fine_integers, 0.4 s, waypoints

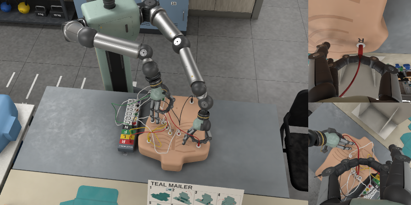R 740 60 337, 54 14 -83, 29 -96 4, 0, tips 0 -10 129, 23 77 145, 0 4 132, -23 78 145. L 854 197 125, 44 -29 -85, 54 84 -1, 1, tips 0 11 129, 23 -78 145, 0 -8 131, -23 -78 145. Base. Camera 1515 -292 1571, -56 21 -81, 37 93 -2
73991,5970,33716,-29184,-4529,-9040,0,0,-1028,12915,2303,7727,14538,0,366,13177,-2303,7782,14533,85408,19658,12467,7352,24970,-2206,124,0,1087,12906,2303,-7789,14495,0,-807,13090,-2303,-7793,14475,0,0,0

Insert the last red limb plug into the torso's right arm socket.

74124,5978,33622,-29200,-4536,-9010,6,0,154,12041,2303,7720,14545,0,-1713,11555,-2303,7771,14541,85256,19646,10325,7369,25064,-2253,0,0,-1300,10914,2303,-7799,14487,0,2624,9733,-2303,-7803,14467,8,9,1
